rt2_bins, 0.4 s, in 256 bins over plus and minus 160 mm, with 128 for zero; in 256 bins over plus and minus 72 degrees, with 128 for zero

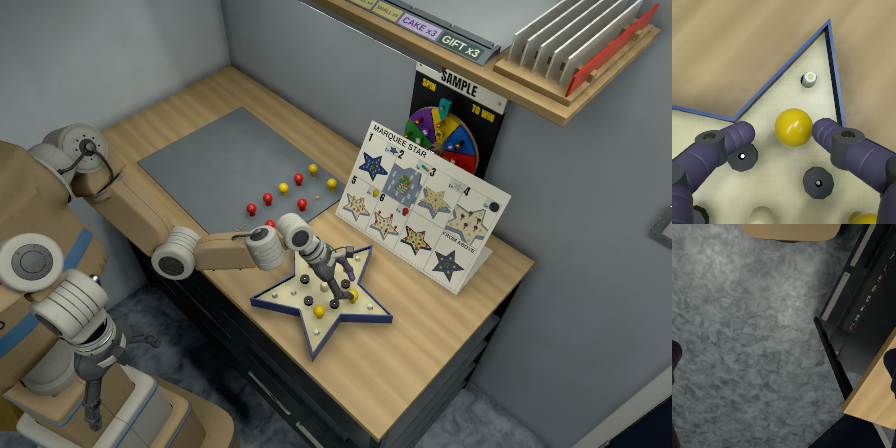R 347 -21 363, 0 0 -100, 0 100 0, 126, tips 0 -74 146, 0 74 147. L 541 456 86, 52 18 -84, 33 -95 0, 36, tips 0 26 146, 0 -27 146. Base. Camera 777 -189 1158, -25 58 -77, 91 41 1

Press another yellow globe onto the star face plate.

0 128 128 128 128 128 128 0 128 128 128 128 128 128 74 183 148 128 128 143 179 128 128 128 128 128 128 128 128 128
